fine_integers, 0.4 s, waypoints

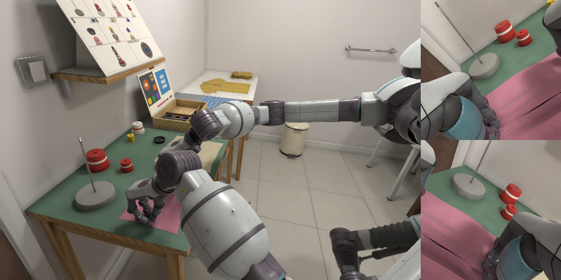R 887 68 820, 0 0 -100, 100 -1 0, 0, tips 22 45 152, 30 58 153, 6 62 153. L 889 265 820, 1 0 -100, -100 3 -1, 0, tips 22 -45 153, 31 -61 154, 6 -62 153. Base. Camera 611 691 1359, 19 -85 -49, -97 -24 3
88726,6819,81998,-22338,-22090,46,0,2171,4538,15250,2975,5819,15342,551,6194,15307,88930,26538,82030,-21880,22500,-92,0,2225,-4517,15266,3062,-6077,15432,596,-6154,15334,0,0,0

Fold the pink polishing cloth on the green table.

90612,6730,86400,-22342,-22090,91,0,2238,5580,14927,2912,5328,15145,572,6099,15271,91054,26311,86292,-21986,22410,132,0,2300,-5562,14930,2964,-5383,15164,599,-5964,15238,-3,0,0
